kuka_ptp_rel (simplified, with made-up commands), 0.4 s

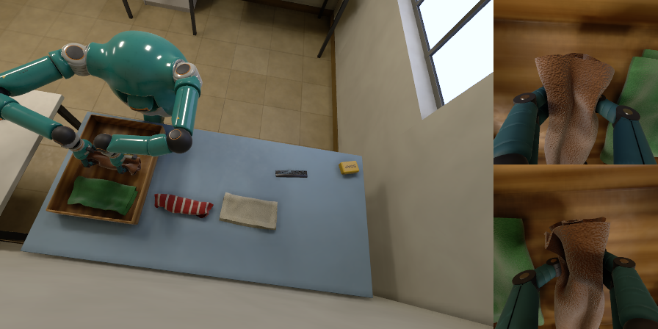R joints 103 69 -81 121 91 -80 -105, 422 -167 55, -1 0 -100, -100 -2 1, 13, tips 0 -16 143, 12 14 145, -12 14 145. L joints 114 38 -86 104 -86 78 90, 427 -11 56, 0 0 -100, 100 0 0, 18, tips 0 17 143, 12 -17 146, -12 -18 145. Torso joints 413. Base. Camera 766 506 1117, -38 4 -92, -13 99 10

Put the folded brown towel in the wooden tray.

R: PTP_REL {A1 -1.99, A2 -0.95, A3 -0.94, A4 -0.44, A5 -2.54, A6 1.40, A7 0.33}
R: GRIP(0.0)
L: PTP_REL {A1 -1.64, A2 -0.87, A3 -1.16, A4 -0.45, A5 -2.02, A6 -1.32, A7 0.28}
L: GRIP(2.9)
